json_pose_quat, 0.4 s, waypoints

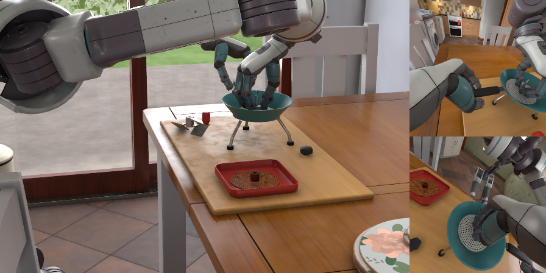R 669 -263 892, 0 0 -100, -93 36 0, 10, tips 21 43 152, 34 74 154, 9 74 153. L 742 -99 902, -25 -56 -79, -91 41 0, 30, tips 21 -33 153, 30 -83 155, 6 -83 154. Camera -465 -1500 1406, 58 74 -34, 79 -61 1
{"right": {"position": [0.669, -0.263, 0.892], "rotation": [0.001, -0.567, 0.824, -0.001], "gripper": 0.010, "thumb": [0.021, 0.043, 0.152], "index": [0.034, 0.074, 0.154], "middle": [0.009, 0.074, 0.153]}, "left": {"position": [0.742, -0.099, 0.902], "rotation": [0.272, 0.514, -0.794, 0.177], "gripper": 0.030, "thumb": [0.021, -0.033, 0.153], "index": [0.030, -0.083, 0.155], "middle": [0.006, -0.083, 0.154]}}

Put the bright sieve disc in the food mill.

{"right": {"position": [0.669, -0.262, 0.903], "rotation": [0.001, -0.566, 0.824, 0.000], "gripper": 0.042, "thumb": [0.022, 0.025, 0.153], "index": [0.033, 0.092, 0.155], "middle": [0.009, 0.088, 0.154]}}
